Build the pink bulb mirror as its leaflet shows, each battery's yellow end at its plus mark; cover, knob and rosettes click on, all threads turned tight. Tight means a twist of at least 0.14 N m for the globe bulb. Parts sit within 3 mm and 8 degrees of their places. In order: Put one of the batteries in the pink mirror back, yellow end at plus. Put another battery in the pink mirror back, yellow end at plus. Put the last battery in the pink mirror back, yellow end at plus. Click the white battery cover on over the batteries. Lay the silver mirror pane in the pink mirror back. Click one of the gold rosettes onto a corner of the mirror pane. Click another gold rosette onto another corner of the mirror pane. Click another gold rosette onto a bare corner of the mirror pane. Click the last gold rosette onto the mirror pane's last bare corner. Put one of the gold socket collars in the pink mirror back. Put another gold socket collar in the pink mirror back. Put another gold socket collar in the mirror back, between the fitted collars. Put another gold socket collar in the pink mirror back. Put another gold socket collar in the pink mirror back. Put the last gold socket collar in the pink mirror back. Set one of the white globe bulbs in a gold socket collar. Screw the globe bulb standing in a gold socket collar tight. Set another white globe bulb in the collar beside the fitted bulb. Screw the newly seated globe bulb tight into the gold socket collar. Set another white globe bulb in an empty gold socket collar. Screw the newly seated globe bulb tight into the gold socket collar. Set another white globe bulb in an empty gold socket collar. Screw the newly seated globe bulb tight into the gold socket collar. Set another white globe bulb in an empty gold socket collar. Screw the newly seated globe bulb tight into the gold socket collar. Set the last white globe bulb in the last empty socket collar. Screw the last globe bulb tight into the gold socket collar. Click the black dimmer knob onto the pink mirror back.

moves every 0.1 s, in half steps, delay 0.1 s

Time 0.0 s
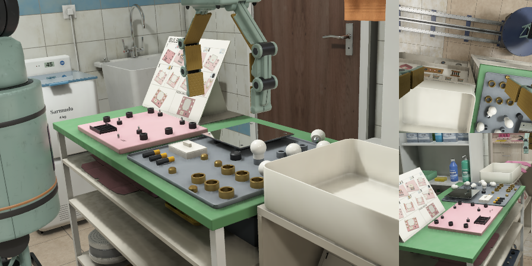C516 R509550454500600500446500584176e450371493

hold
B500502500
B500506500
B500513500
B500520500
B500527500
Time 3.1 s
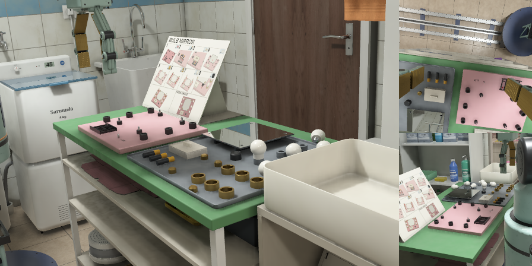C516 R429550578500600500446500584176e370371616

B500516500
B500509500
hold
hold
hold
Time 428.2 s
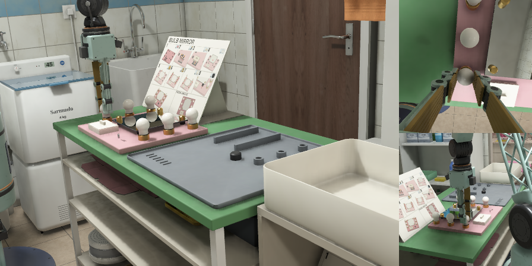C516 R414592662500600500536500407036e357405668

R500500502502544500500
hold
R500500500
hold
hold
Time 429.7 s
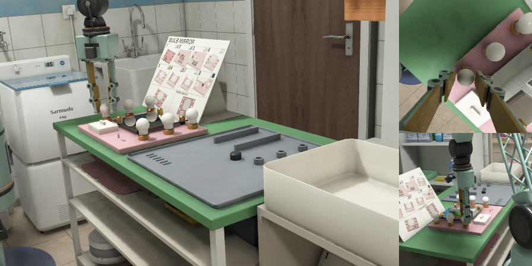C516 R415592662500600500599500484047e357405668

R500500500500418500500
R500500500500424500500
R500500500500452500500
hold
R500500500500498500500
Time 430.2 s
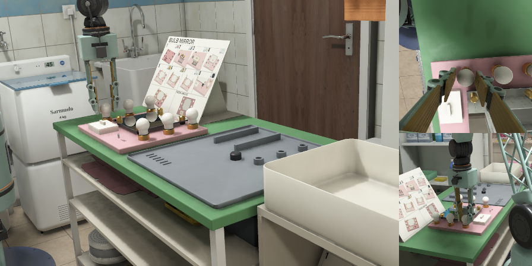C516 R415592662500600500593500536047e357405668

R500500500500500500484
hold
hold
hold
hold
hold
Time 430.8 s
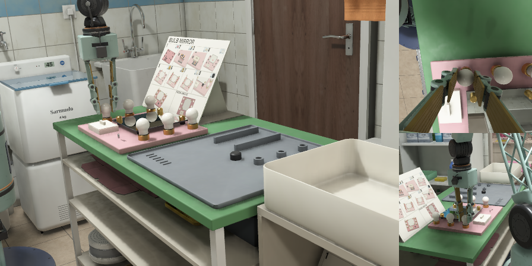C516 R415592662500600500593500536037e357405668

hold
R500500500500500500490
hold
hold
R500500500500534500500
R500500500500568500500
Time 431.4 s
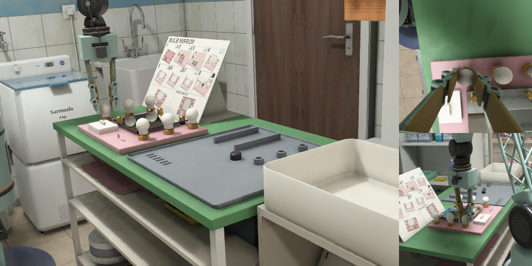C516 R415592662500600500594500534037e357405668

R500500500500582500500
R500500500500582500500
R500500500500582500500
R498500500500582500500
R498500500500582500500
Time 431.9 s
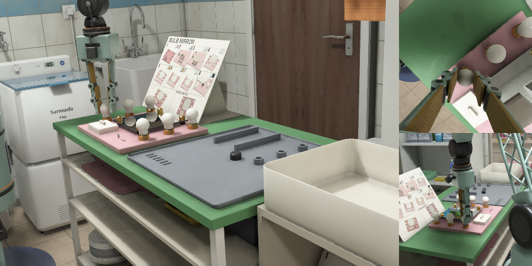C516 R415592662500600500594500467037e357405668

R498500500500580500500
R498500500500580500500
R498500500500582500500
R498500500500582500500
R498500500500576500500
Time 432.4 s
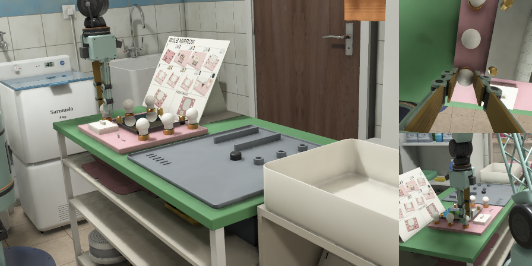C516 R415592662500600500547500412037e357405668

R498500500500548500500
R498500500500520500500
hold
hold
R498500500500504500515
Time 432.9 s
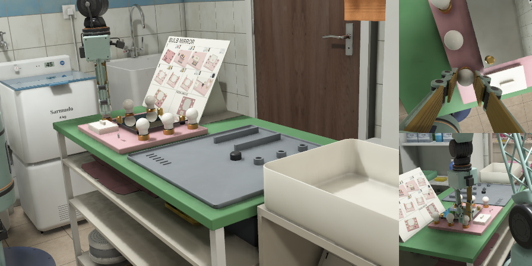C516 R415592662500600500513500401037e357405668

hold
hold
hold
hold
hold
R500482500
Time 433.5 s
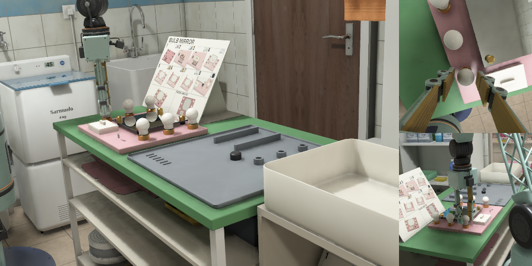C516 R415592662500600500511500401052e357405668

R502462500500500500492
R509440492
R522438479500502500500
R544454453500504502500
R568480432500506502500
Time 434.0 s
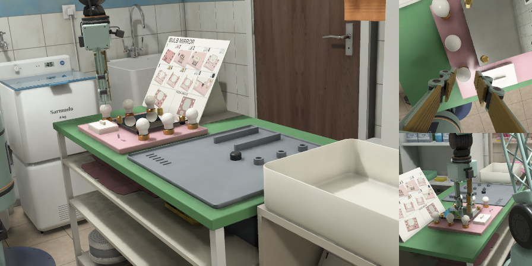C516 R418580659501600500510500401044e348401667

R580498419498506502500
R580500417498508500500
R582502417498508498500
R582504417498506498500
R580502419496506499500
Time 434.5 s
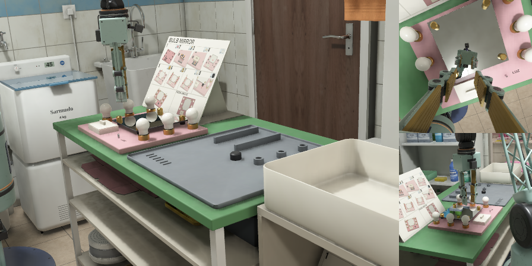C516 R438579638499600502504502400044e362409656

R580502419495508497500
R580502417495508497500
R580504417497506496500
R582504417497506496500
R582504417497508496500
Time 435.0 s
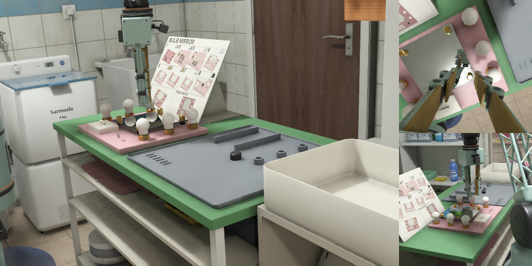C516 R458579617498600502498502400044e376419644

R582502417495508497500
R582502417495506497500
R580502419497506496500
R580504417497508496500
R580506419497508496500
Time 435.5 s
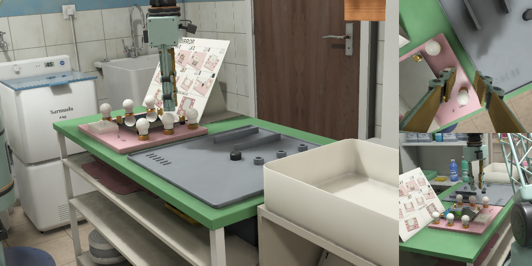C516 R477578598498600502492501400044e387430634

R582506417497506494500
R582504417497506494500
R582504419495508497500
R582504417495508497500
R582506417497506496500
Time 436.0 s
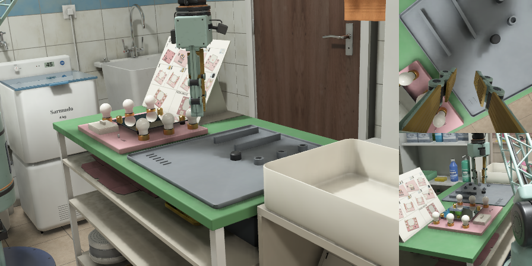C516 R498578576498600501485501401044e401448622

R580510417497506496500
R577520424497506496500
R556550444497506494500
R532574467
R516578487
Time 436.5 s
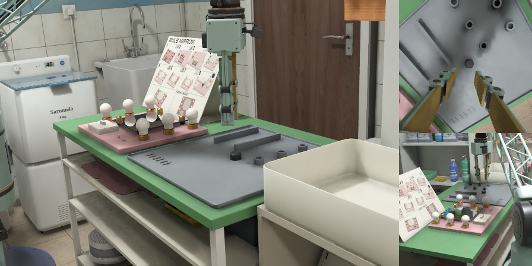C516 R517584556498600501479501402044e416478608

R506562497497500496500
R500534500
R500518500
hold
hold
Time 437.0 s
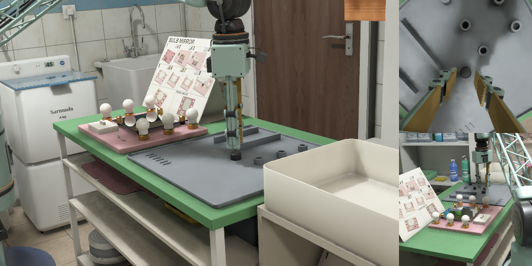C516 R518595555500600500479500402044e417480608

hold
hold
R500512500
R498524500
R498536500
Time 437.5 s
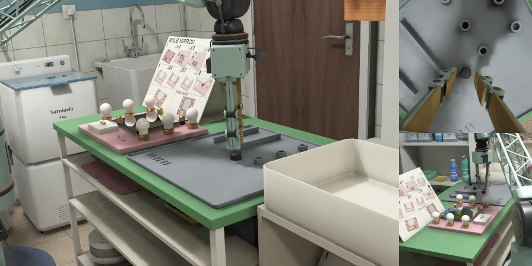C516 R518596555500600500479500402044e417480608

R500534500
R500526500
R500514500
R500504500
hold
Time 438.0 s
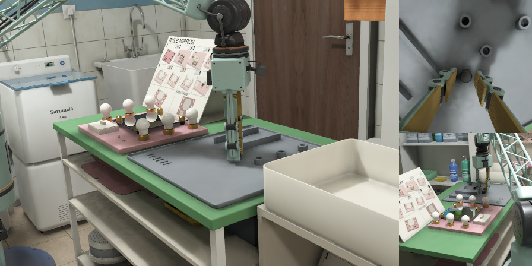C516 R518604555500600500479500402044e418483607

hold
R500500500500500500474
R500500500
hold
hold
hold
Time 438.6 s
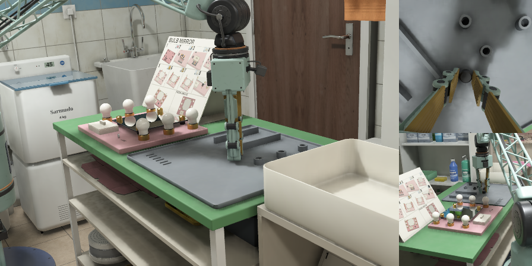C516 R518604555500600500479500402029e418483607

hold
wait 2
R500482500
R500460500
R500432500
R498418502
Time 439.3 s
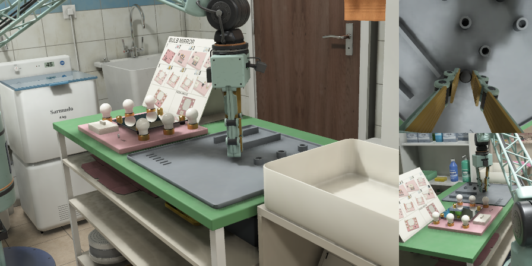C516 R518598555500600500479500402028e417479608

R487408509
R473408517
R445442533
R422474548
R407496557
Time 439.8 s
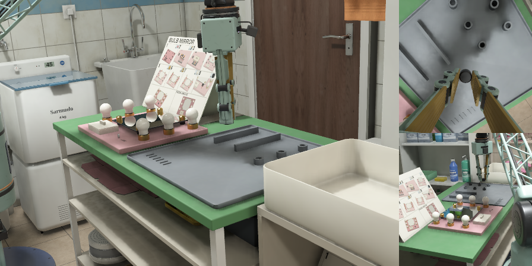C516 R512579559501600500479500402028e410465612

R406494559
R406496559
R405498557
R403500557
R403498557
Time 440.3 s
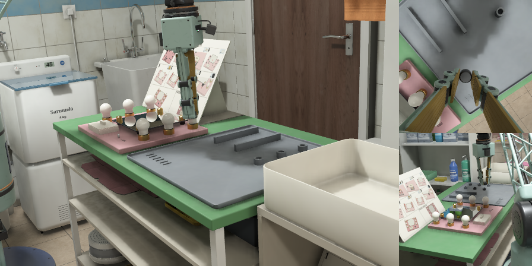C516 R488579575502600499479499402028e392439623

R405498557
R405498557
R405500557
R405498557
R405498557
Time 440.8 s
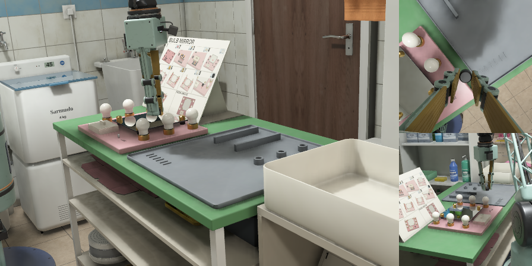C516 R460579592502600499479499402028e373420634

R406500559
R407504559
R411514556
R434540539
R463568521
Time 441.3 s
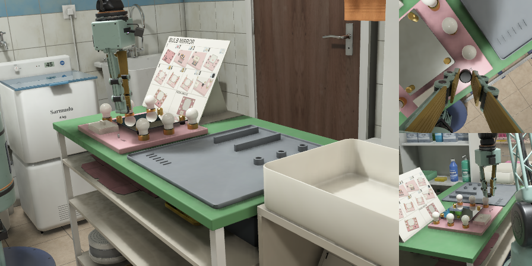C516 R436580607502600499479499402028e361410642

R489576506
R498562500
R500534500
R500516500
hold
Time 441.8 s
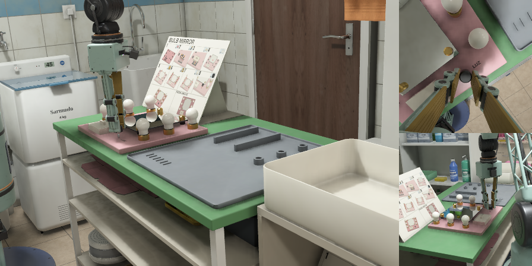C516 R433595609499600500479500402028e369416638

R500502500
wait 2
R502502500
hold
R500506500
R500510500
